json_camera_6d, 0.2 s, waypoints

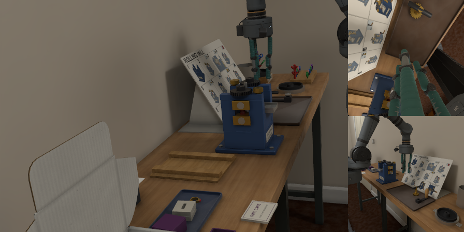R 306 -144 1603, 12 95 28, 72 -27 63, 36. Base. Camera 511, -12 -95 -28
{"arm": {"position": [0.306, -0.144, 1.603], "rotation": [-0.680, -0.126, 0.722, 0.724, -0.271, 0.635], "gripper": 0.036}, "base": [0.000, 0.000, 0.000]}

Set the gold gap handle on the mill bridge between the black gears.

{"arm": {"position": [0.321, -0.142, 1.651], "rotation": [-0.775, -0.094, 0.625, 0.622, -0.289, 0.728], "gripper": 0.036}, "base": [0.000, 0.000, 0.000]}
